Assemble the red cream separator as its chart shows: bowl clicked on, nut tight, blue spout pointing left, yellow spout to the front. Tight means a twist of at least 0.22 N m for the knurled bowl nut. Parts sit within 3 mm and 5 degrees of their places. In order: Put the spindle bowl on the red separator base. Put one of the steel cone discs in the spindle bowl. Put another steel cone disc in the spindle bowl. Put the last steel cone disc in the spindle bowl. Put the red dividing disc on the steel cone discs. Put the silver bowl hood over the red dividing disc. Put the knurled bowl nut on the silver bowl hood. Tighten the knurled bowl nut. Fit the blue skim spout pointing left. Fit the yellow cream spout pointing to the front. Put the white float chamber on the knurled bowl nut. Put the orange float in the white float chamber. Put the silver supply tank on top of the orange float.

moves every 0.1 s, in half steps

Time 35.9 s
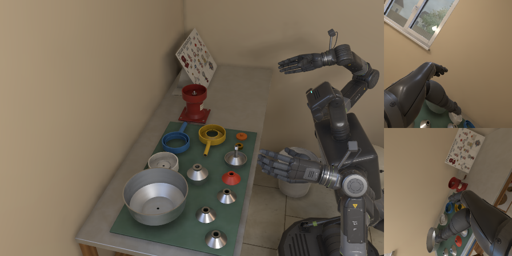C536 R605667589413504451456537582096t515488623i521606624m504606625r487607622l472604602e710705624 L561669447441510580577536553096t515512623i521394624m504394625r487393622l472396602e613743386

L499498502
R502496501 L502494501
R503486502e497488512 L504484501e507486500
R506472502e496472521 L507472500499500502500e512476501
R507462500501500503500e500456522 L507460500e513466502
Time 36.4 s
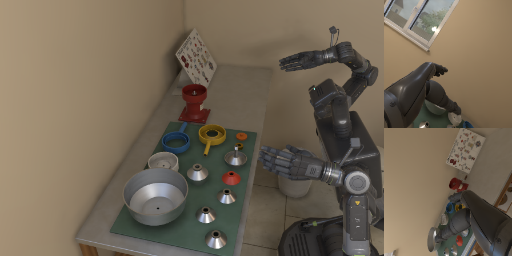C536 R606663588413504451456537582096t515488623i521606624m504606625r487607622l472604602e709702626 L562664447440510580577537553096t515512623i521394624m504394625r487393622l472396602e614740386

R504456501e503446517 L506452502e515458503
R502446501e503438514 L503444502502500501500e520446499
R502444501e502436511 L499444502e521444497
R499452502e505440511 L497452501e517450499
R499456502e509444508 L497456501e509458504
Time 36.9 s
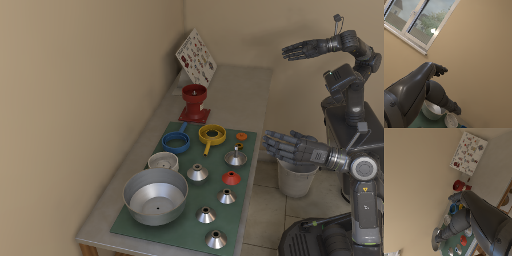C536 R607650588413504452456536582096t515488623i521606624m504606625r487607622l472604602e710687629 L563651447441509580576537553096t515512623i521394624m504394625r487393622l472396602e619727386

R497458501e507444507 L497458501e509458504
R497460501e507446507 L497460501e509460504
R496458502e507444507 L499458502e509458504
R496456502e507442504 L496456502e507456504
R496458502e507446504 L496458502e507458504
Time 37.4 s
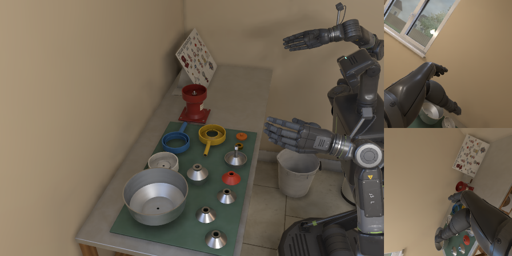C536 R607639588413504452456536582096t515488623i521606624m504606625r487607622l472604602e712672631 L563640447440509580576537553096t515512623i521394624m504394625r487393622l472396602e621716387

R496462502e507448504 L494462501e507462504
R496460502e506448506 L494460501e507460504
R494458501e504444505 L494458501e507456504
R494458501e502444504 L496458502e508456503
R494460501e502448504 L494460501e507458504
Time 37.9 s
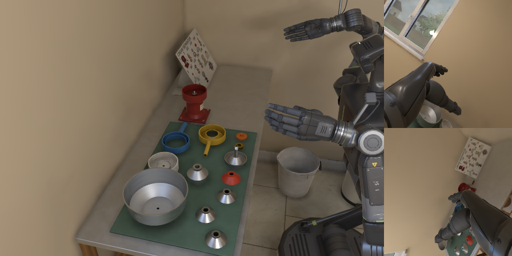C536 R607629588413504452456536582096t515488623i521606624m504606625r487607622l472604602e713658632 L563629447441509580576537553096t515512623i521394624m504394625r487393622l472396602e623706388

R494458501e501448506 L494460501e505458503
R494458501498500499500e501448506 L494460501499500497500e504458505
R494458501e498448506 L494458501e504456505
R494458501e497450508 L494458501e505458503
R494464501e496454509 L494464501e505464503
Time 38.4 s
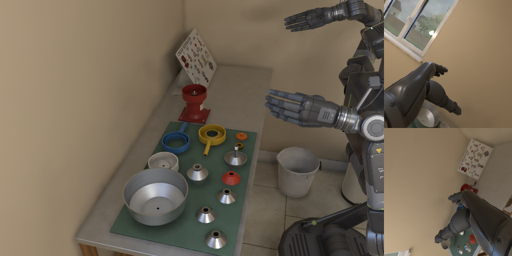C536 R606618588413504451456537582096t515488623i521606624m504606625r487607622l472604602e713644633 L562619447441510580577537553096t515512623i521394624m504394625r487393622l472396602e624695389

R494472501501500498500e496460509 L493474503e506472506
R494484501e493476510 L493484503e502484504
Re493492507 L494494501
R496498502
hold
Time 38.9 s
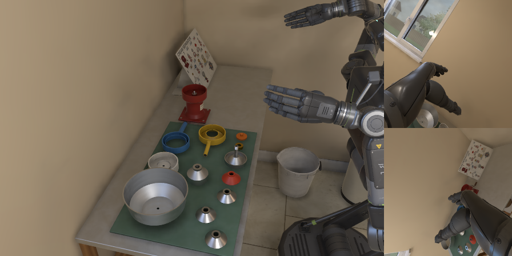C536 R606615589413505451456537582096t515488623i521606624m504606625r487607622l472604602e711639635 L561617448441510580577536553096t515512623i521394624m504394625r487393622l472396602e625692390

hold
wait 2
Rm500497500
Ri498500500m500480498r500487501l500497502
Ri496500500m501453483r500460494l502476507
Ri495500500m502443459r502439468l506444494
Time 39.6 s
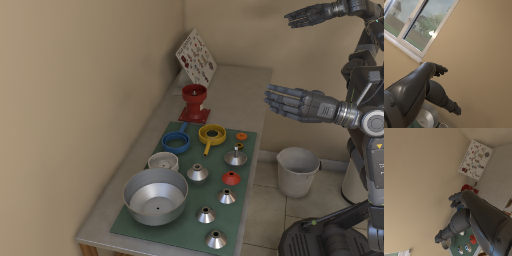C536 R606615589413504451456537582086t515488623i518605624m505572617r487580620l473591608e711639635 L561616447441510580577537553096t515512623i521394624m504394625r487393622l472396602e625691390

Ri496500500m502459454r503448450l507438465
Rm501483466r502474452l505460454
Rm501497485r501494473l502489463
Rl500500487
Rl501500497
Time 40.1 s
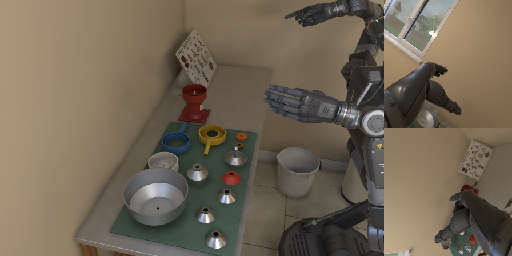C536 R606615589413504452456537582072t515488623i515605624m506544575r490540567l478538562e711639635 L561616447441510580577537553096t515512623i521394624m504394625r487393622l472396602e625691390

R496500499496498499500r500500499l501500498
R491504496487494498500
R485508490473488497500e487510513
R476512482456482495500e480514520
R471516476436476491500l500501499e468522527
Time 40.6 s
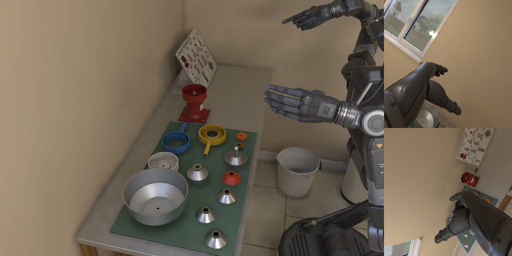C536 R603617585418494443450556566072t515488623i515605624m506544575r490540566l479539560e708641638 L562616447441510580577537553096t515512623i521394624m504394625r487393622l472396602e625691390

R465516470416470485500e457532536
R462514467399466479500e447540540
R459508468382464472500e438548543
R454502475367464465500e429556542
R446498484353464453500e420564541
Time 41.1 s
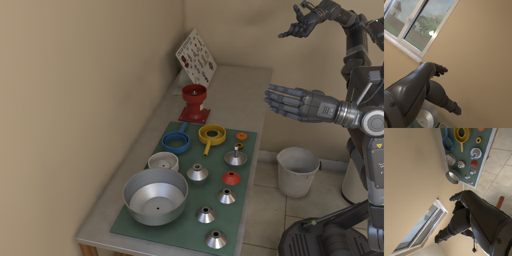C536 R593617578428452449462588471072t515488623i515605624m506544575r490540566l479539560e695651647 L561616447441510580577537553096t515512623i521394624m504394625r487393622l472396602e625691390

R436502496344464442500
R421512510337464431500
R405528524334466421500
R390554528333468411500
R378586525334470402500
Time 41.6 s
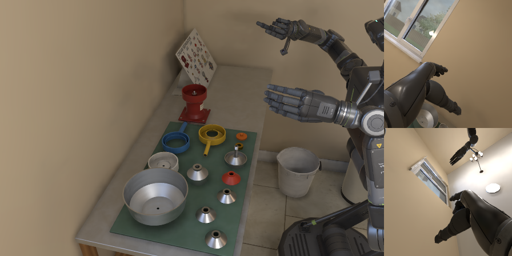C536 R569626584404472494513477404072t515488623i515605624m506544575r490540566l479539560e671671654 L561616448441510580577537553096t515512623i521394624m504394625r487393622l472396602e625691390

R375618511342474398500
R379652494348480392500e411588479
R396678472360486393500e422580472
R418694450373492394500e428580464
R444700436388500394500e437574461
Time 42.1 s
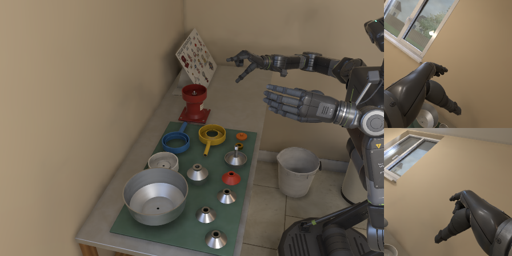C536 R543672577417545466454411493072t515488623i515605624m506544575r490540566l479539560e649694648 L561616448441510580577536553096t515512623i521394624m504394625r487393622l472396602e625691390

R469700434405506397500e449562461
R494690436425512403500e462548467
R514670442442514414500e469540470
R528646447456514425500e476534472
R533618454469512439500e479528474
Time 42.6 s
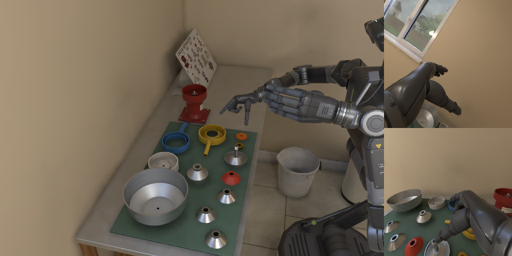C536 R546717560458567439410478537072t515488623i515605624m506544575r490540566l479539560e640707640 L561616447441510580577536553096t515512623i521394624m504394625r487393622l472396602e625691390

R530586462477508451500e483518482
R524556475486506467500e489512488
R515528488495504482500
hold
hold
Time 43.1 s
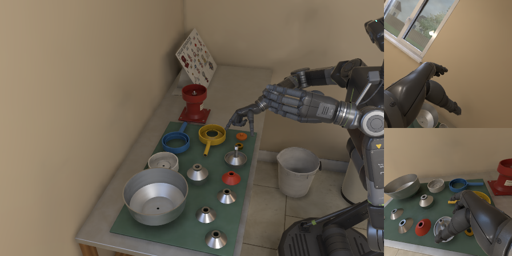C536 R550728555469569434409500542072t515488623i515605624m506544575r490540566l479539560e637710637 L561616447441510580577536553096t515512623i521394624m504394625r487393622l472396602e625691390

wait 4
R501496503
hold
hold
hold
R502512501500502500500t500504501i500491501
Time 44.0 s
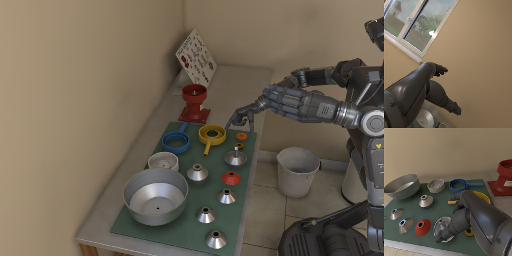C536 R550728556469569434409500542072t515488623i515605624m506544575r490540566l479539560e637710637 L561616447441510580577536553096t515512623i521394624m504394625r487393622l472396602e625691390

R504526501498506499500t500510501i500485501
R511542502498512499500t500511501i500484501
R514550504499518502500t500513500i500486500
R512554501499518502500t500512500i500486500
R508552496500516500500t500513500i500487500
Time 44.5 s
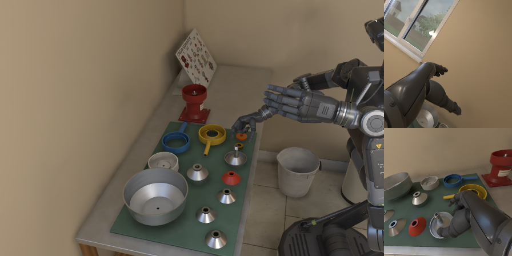C536 R552740556461568438415500553042t515505624i515581625m506544575r490540566l479539560e641717634 L561616447441510580577536553096t515512623i521394624m504394625r487393622l472396602e625691390

R500544493500512500500t500513500i500488500e503528478
R496530492500508500500t500512500i500495500
R496516495t500510500i500496500
Rt500501500i500496500
Rt501512498i502483497m500500497r500501498l500500498
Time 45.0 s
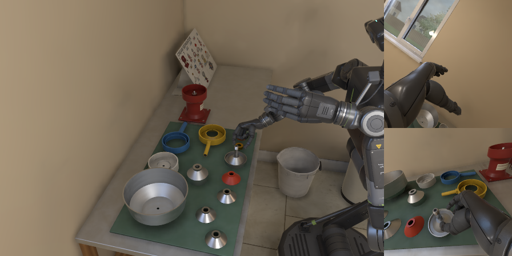C536 R552745554458568440418500557024t515519624i516571625m506544574r490540566l479539560e642722630 L561616447441510580577536553096t515512623i521394624m504394625r487393622l472396602e625691390

Rt500502500i500499500m499500500r500501500l500499500
Rt500509499i500494499m500500499r500500499
Rt499498501i498509502m500500502r500500501l500500501
Rm500500501
Ri499506501
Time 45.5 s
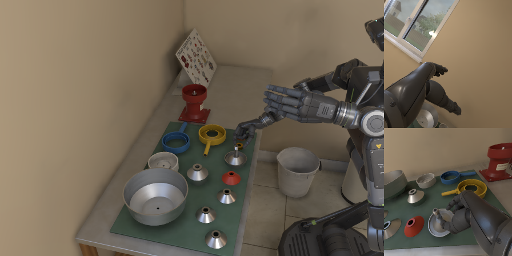C536 R552745554459568440418500557019t515523624i515570626m506544574r490541566l478539560e642722630 L561616447441510580577536553096t515512623i521394624m504394625r487393622l472396602e625691390

hold
R496502495
R488512485
R482522476
R482526476
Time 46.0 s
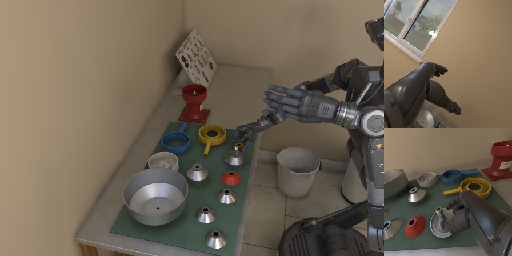C536 R549749551459568440418500557020t515523624i515571626m506544575r490541566l478539560e640724627 L561616447441510580577536553096t515512623i521394624m504394625r487393622l472396602e625691390

R486526481
R492526487
R496518492
R499508497
hold
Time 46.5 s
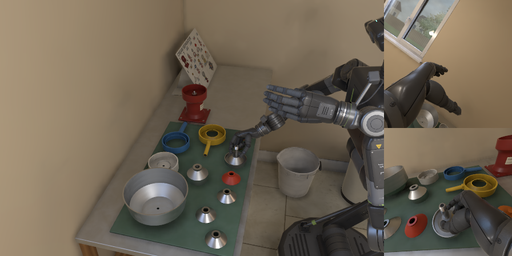C536 R547753548459568440418500557020t515523624i515571626m506544575r490541566l478539560e639728623 L561616447441510580577536553096t515512623i521394624m504394625r487393622l472396602e625691390

R501500503
Rt500504500i500496500
Rt500506500i500494500
Rt500506500i500494500
Rt500505500i500494500
Rt500505500i500494500
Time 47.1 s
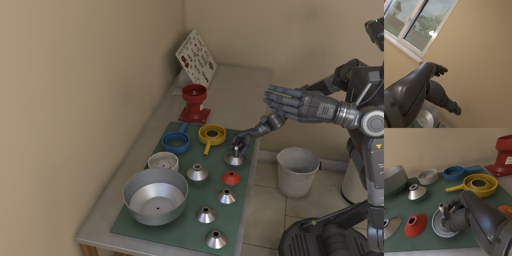C536 R547753548459568440418500557011t515529624i515565626m506544574r490541566l478539560e639728623 L561616447441510580577536553096t515512623i521394624m504394625r487393622l472396602e625691390

Rt500504500i501494500
Rt500505500i501493500
Rt500501499i500497499
Rt501510497i501489496m500500498r500500499l501500499
Rt502518493i503482492m500500497r500500497l501500497
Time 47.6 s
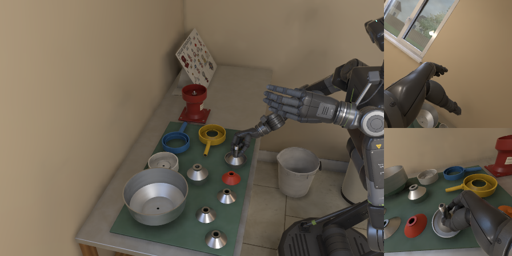C536 R547753548459568440418500557006t515531624i515560626m506544574r490541566l479539559e639728623 L561616447441510580577536553096t515512623i521394624m504394625r487393622l472396602e625691390

Rt502524491i504477490
Rt502516495i503484494m500500497r500500497
Rt502513496i502487496m500500497r500500497l501500497
Rt501510497i501491497m500500497
Rm500500497r500500497
Rm500500497r500500497l500500498
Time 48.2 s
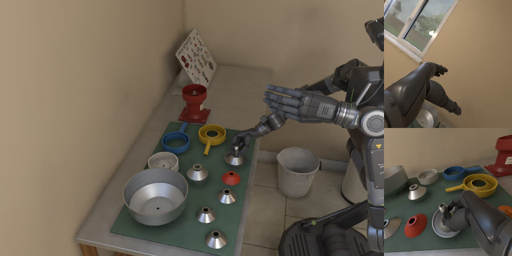C536 R547753548459568440418500557005t515532624i516560625m506544569r490540561l479539555e639728623 L561616447441510580577536553096t515512623i521394624m504394625r487393622l472396602e625691390

R499490504m500500497l500500498
R497476508
R492456516t502511497i502489496m500500497r500501498l500501498
R488442528t503513496i502486495e485464526
R480432544t503516495i503484494m500500497
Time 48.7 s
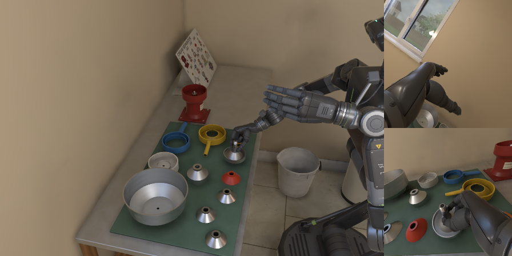C536 R546746551459568440418500557005t514532624i516560625m506544565r490541557l479540552e637724626 L561616447441510580577536553096t515512623i521394624m504394625r487393622l472396602e625691390

R475426560t503518494i503483494m500501498r500501499l500501499
R468422570t503520493i503481492
R465424575t504522492i504478491r499501499
R462428578500504500500r499501499l500501500
R464430579500512500500e494452527
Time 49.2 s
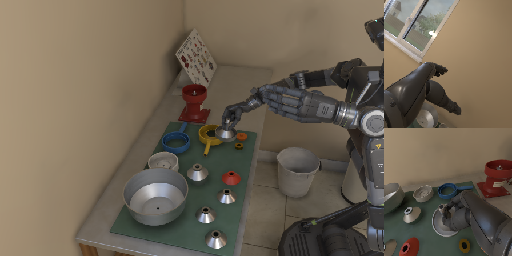C536 R537728568458568440418500558004t514533624i523559626m506545563r490542556l478541551e635711635 L561616447441510580577536553096t515512623i521394624m504394625r487393622l472396602e625691390

R463432581500518500500r500501499e491458521
R461436580500520500500t508520493i495479490e491464513
R460438582502522501500e488470507
R461440584502524501500t511520493e485472504
R460444586500526500500t508522492i504480492e483476503
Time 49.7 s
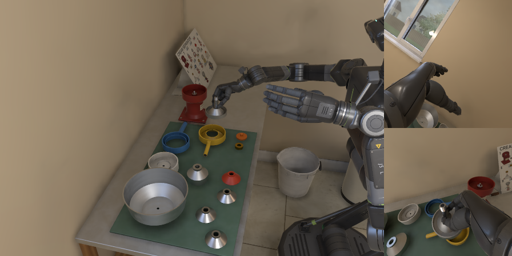C536 R526712590448569449430500571005t517532624i516559625m506545563r490543556l478542551e633702638 L561616448441510580577536553096t515512623i521394624m504394625r487393622l472396602e625691390

R460448589500526500500e481478499
R459454591500526500500e481480497
R459462591500528500500t501523491e480482494
R460472593499528502500e479484491
R461480594501526503500e479486491
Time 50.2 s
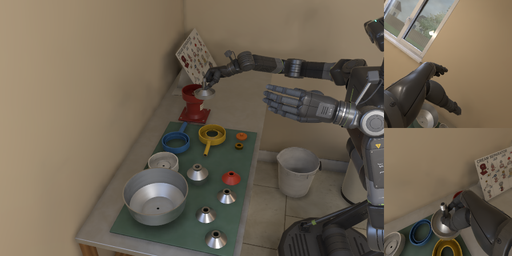C536 R515702614438569462449501586005t518532624i516559625m506545563r490543556l478542551e627696637 L561616448441510580577536553096t515512623i521394624m504394625r487393622l472396602e625691390

R464492598502526501500e479488491
R465506597500524500500
R468518596500524500500
R471530591502522501500
R478538577502516501500
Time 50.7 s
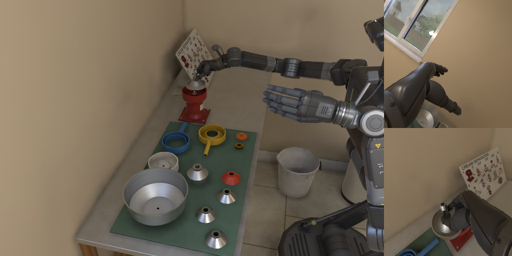C536 R505705639431569476467501595005t518532624i516559625m506545563r490543556l478542551e622695634 L561617448441510580577536553096t515512623i521394624m504394625r487393622l472396602e625691390

R485544559502512501500
R492538538502508501500t501522492
R497532519
R502518508
R502508501
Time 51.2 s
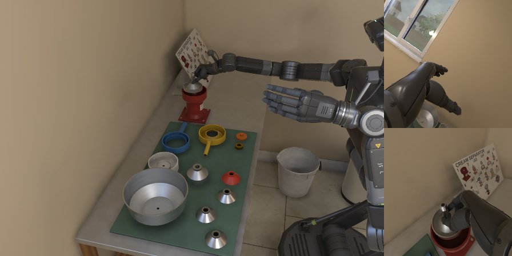C536 R502715649430569480473500596005t516533624i516559625m506545563r490543556l478542551e621697632 L561616448441510580577536553096t515512623i521394624m504394625r487393622l472396602e625691390

R503498499
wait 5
R504494498
hold
R504496498
hold
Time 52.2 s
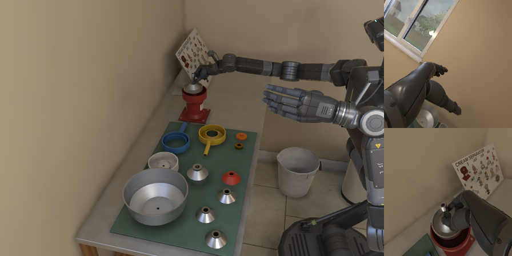C536 R502715649430569481473500596005t516533624i516559625m506545563r490543556l478542551e621698632 L561616448441510580577536553096t515512623i521394624m504394625r487393622l472396602e625691390

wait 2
R503498499
R504502498
R505506496
R505506496
R506506499
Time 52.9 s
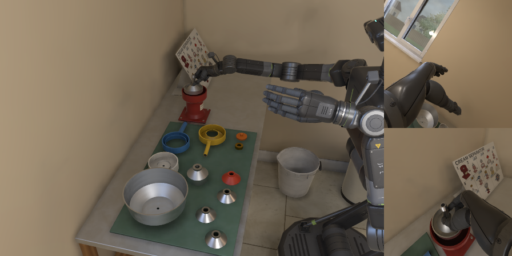C536 R503717648430569481473500596005t516533624i516559625m506545563r490543556l478542551e621699632 L561616448441510580577536553096t515512623i521394624m504394625r487393622l472396602e625691390

R506506499
R504506498
R504506498
R503508499e502498501
R503508499e502498501
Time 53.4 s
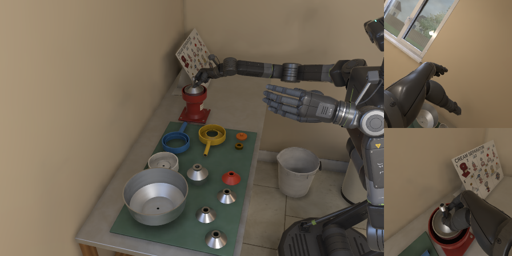C536 R503720648430569481473500596005t516533624i516559625m506545563r490543556l478542551e622700632 L561616448441510580577536553096t515512623i521394624m504394625r487393622l472396602e625691390

R503506499
R503508499
R503506499
R500510500
R500514500498500499500
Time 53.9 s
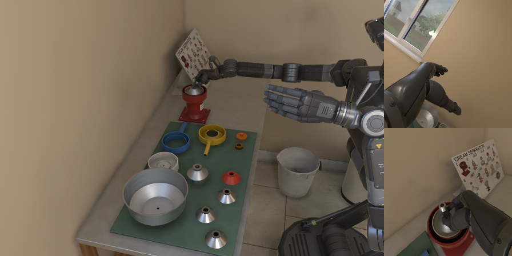C536 R504721648429568481473499596005t516532624i516559625m506545563r490543556l478542551e623700632 L561616447441510580577537553096t515512623i521394624m504394625r487393622l472396602e625691390

R500518500
R500522500
R500526500
R500532500
R498536499
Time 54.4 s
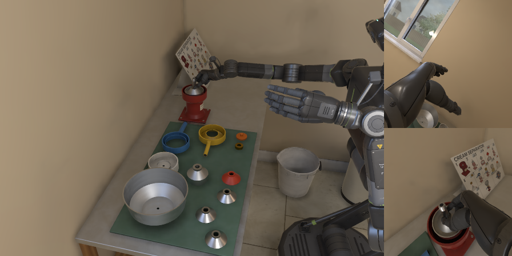C536 R504722648428567481473499596005t517532624i517559625m506545563r490543556l478542551e623701632 L562616447441510580577537553096t515512623i521394624m504394625r487393622l472396602e625691390

R498540499t501522492i503479491
R498544499
R496502502498500499500
R494500501498500496500
R494500501499500497500
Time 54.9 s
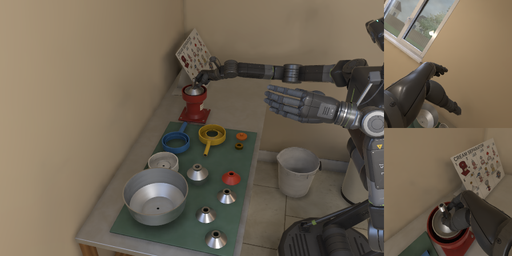C536 R504722648429567480473500596005t516532624i517558625m506545563r490543556l478542551e623701632 L561617447441510580577536553096t515512623i521394624m504394625r487393622l472396602e625691390

hold
hold
hold
R498500499499500494500
R497496498500500493500
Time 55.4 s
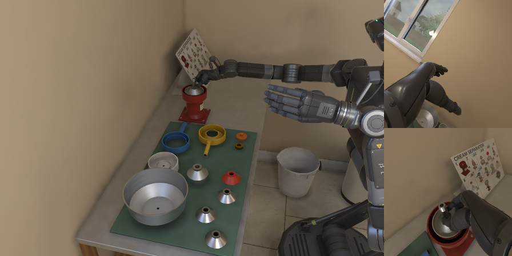C536 R504722648430568480473500596005t516532624i517559625m506545563r490543556l478542551e622700632 L561616447441510580577537553096t515512623i521394624m504394625r487393622l472396602e625691390

R497494498
R497492498
R497490498
R497488498t504522492
hold
